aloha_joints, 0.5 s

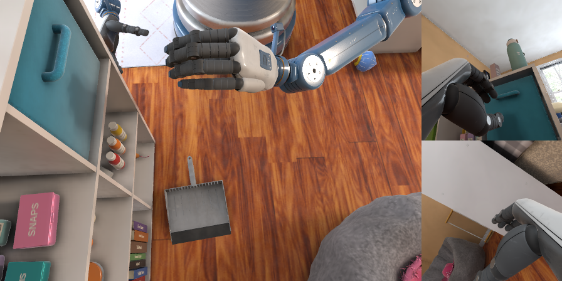R joints 13 32 -49 81 -14 34 139, 606 1 380, -13 99 10, 99 13 -6, 136, tips 21 -15 175, 30 148 177, 6 149 178, -18 150 173, -40 147 146. L joints -6 49 6 107 -6 29 83, 692 396 745, 67 -72 -18, -34 -8 -94, 36, tips 21 -38 176, 30 -95 178, 6 -95 178, -18 -96 173, -39 -99 155. Torso joints 22. Camera 908 678 1195, -27 -25 -93, -68 74 0
[-0.102, 0.857, 0.109, 1.873, -0.106, 0.507, 1.454, 0.26, 0.021, -0.038, 0.176, 0.030, -0.095, 0.178, 0.006, -0.095, 0.178, -0.018, -0.096, 0.173, -0.039, -0.099, 0.155, 0.232, 0.550, -0.860, 1.407, -0.241, 0.591, 2.434, 1.00, 0.021, -0.015, 0.175, 0.030, 0.148, 0.177, 0.006, 0.149, 0.178, -0.018, 0.150, 0.173, -0.040, 0.147, 0.146, 0.022]

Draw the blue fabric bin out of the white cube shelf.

[0.241, 0.996, -0.127, 1.797, -0.204, 0.493, 1.452, 0.26, 0.022, -0.038, 0.177, 0.030, -0.095, 0.178, 0.006, -0.095, 0.178, -0.018, -0.096, 0.173, -0.039, -0.099, 0.155, 0.232, 0.551, -0.860, 1.409, -0.242, 0.590, 2.434, 1.00, 0.021, -0.015, 0.175, 0.030, 0.148, 0.177, 0.006, 0.149, 0.178, -0.018, 0.150, 0.173, -0.040, 0.147, 0.146, 0.021]
